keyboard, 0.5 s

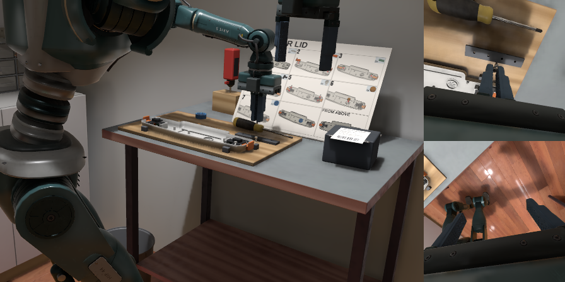R 167 96 828, 0 100 0, 51 0 -86, 110. L 139 305 1222, 1 100 1, 82 0 -57, 7. Base. Camera 384, 1 30 95, 100 -4 0

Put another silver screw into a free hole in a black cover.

L> a20 f10 s43 x7
